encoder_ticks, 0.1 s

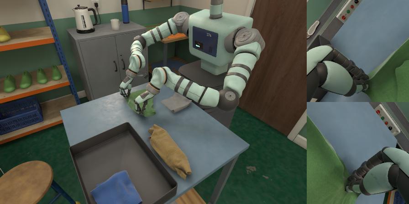R joints 66 41 -60 97 61 -89 91, 570 -93 14, -3 0 -100, 100 7 -3, 0, tips 13 31 106, 17 43 106, 5 43 106. L joints 58 36 -46 100 57 -96 85, 577 97 39, 3 -1 -100, -100 7 -4, 0, tips 11 -32 105, 18 -42 105, 4 -41 105. Torso joints 201. Base. Camera 858 672 576, -41 -68 -60, -85 52 -1
2794,2509,1363,3151,2748,1040,3083,0,13,31,106,17,43,106,5,43,106,2705,2457,1524,3180,2692,952,3016,0,11,-32,105,18,-42,105,4,-41,105,201,0,0,2048

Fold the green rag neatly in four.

2793,2508,1362,3144,2745,1047,3078,0,16,65,90,16,25,97,4,32,100,2706,2457,1524,3179,2692,953,3015,0,16,-61,91,15,-22,95,4,-32,100,201,0,0,2048
